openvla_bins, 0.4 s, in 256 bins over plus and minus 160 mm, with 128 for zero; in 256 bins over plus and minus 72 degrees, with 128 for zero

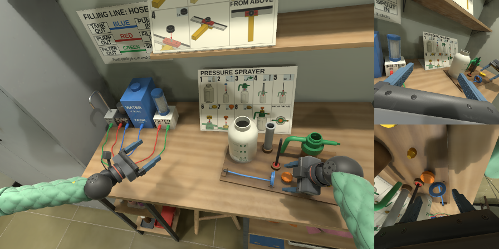R 354 188 764, -27 29 92, -24 90 -36, 74. L -148 97 819, 73 -54 43, 67 45 -59, 110. Base. Camera 842, -19 -65 -73

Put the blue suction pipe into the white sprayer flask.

127 129 132 128 128 128 172 128 127 128 128 128 128 255 128 128 128
